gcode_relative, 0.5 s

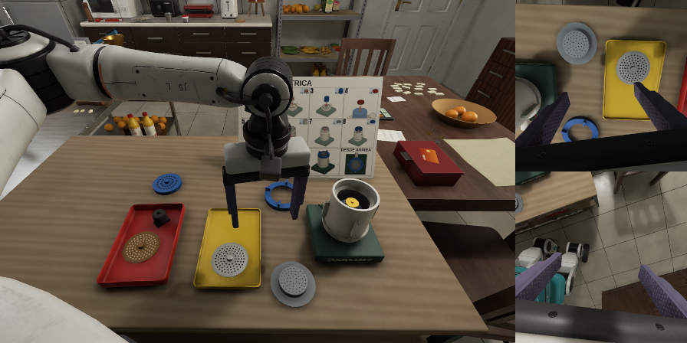R 301 -322 404, 0 0 -100, 0 -100 0, 128. L 419 161 133, 1 0 -100, -60 80 -1, 107. Base. Head 27 41. Camera 145 38 508, 67 34 -66, 45 -89 0

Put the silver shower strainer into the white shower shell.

T2 G91 G1 X-48.8 Y56.4 Z-76.6 A-0.2 B-0.1 C13.2 S107.2
